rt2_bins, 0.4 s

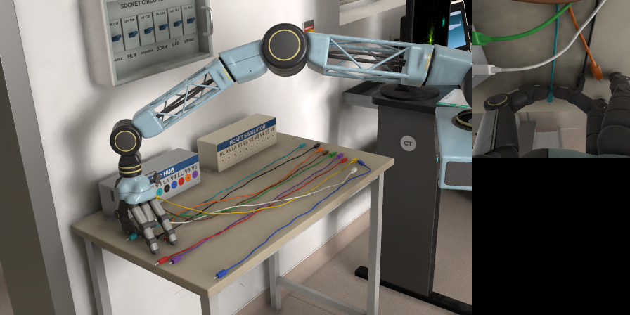R 937 225 5, -2 9 -100, -90 44 6, 6, tips 0 -16 157, 30 111 168, 0 13 159, -30 107 170. Base. Camera 260 1490 799, 27 -88 -38, -96 -27 -6

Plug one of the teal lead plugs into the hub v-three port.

0 128 128 142 128 128 125 255 128 134 125 128 124 131 128 118 122 128 125 130 128 128 128
